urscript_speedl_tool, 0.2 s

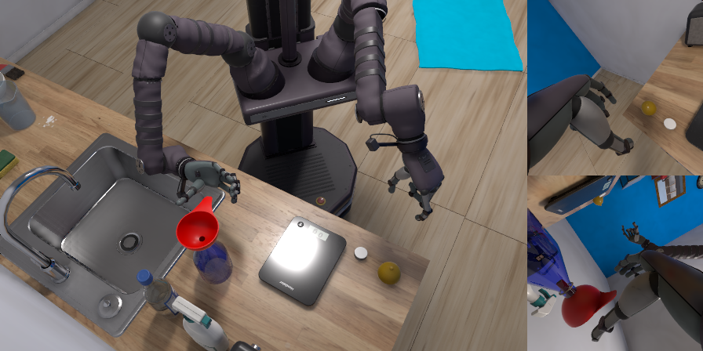R -220 890 535, 12 -46 -88, 99 7 9, 114, tips 15 -25 137, 21 109 140, 4 109 141, -13 110 136, -28 109 119. L 263 903 511, -10 99 -6, -53 0 85, 50, tips 15 4 140, 15 -88 140, 7 -35 79, -9 -32 70, -23 -32 62. Camera 1109, -7 83 56, 100 9 0

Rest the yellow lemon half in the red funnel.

speedl(in_tool([0.052, 0.144, 0.044, 0.41, 1.08, 0.30]), a=5) # right
rq_move(0) # right
set_thumb([0.000, 0.000, 0.000]) # right
set_index([0.000, 0.000, 0.000]) # right
set_middle([0.000, 0.000, 0.000]) # right
set_ring([0.000, 0.000, 0.000]) # right
set_little([0.000, 0.000, 0.000]) # right
speedl(in_tool([-0.112, -0.045, -0.033, -0.04, -0.04, -0.02]), a=5) # left
rq_move(142) # left
set_thumb([0.000, 0.000, 0.000]) # left
set_index([0.000, 0.000, 0.000]) # left
set_middle([0.000, 0.000, 0.000]) # left
set_ring([0.000, 0.000, 0.000]) # left
set_little([0.000, 0.000, 0.000]) # left
